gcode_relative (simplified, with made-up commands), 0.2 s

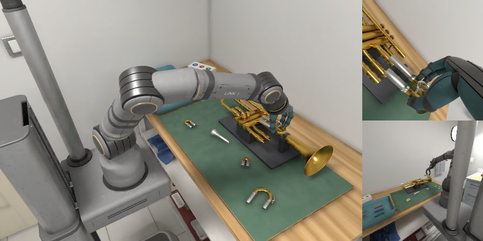R 526 -182 212, -1 2 -100, 100 9 -1, 32, tips 12 16 104, 20 61 105, 6 61 106. Base. Camera -11 -626 747, 33 73 -60, 88 -47 -8

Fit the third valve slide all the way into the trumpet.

G91 G1 X3.2 Y-18.7 Z-25.4 A-0.2 B-0.2 C-2.8 S17.2
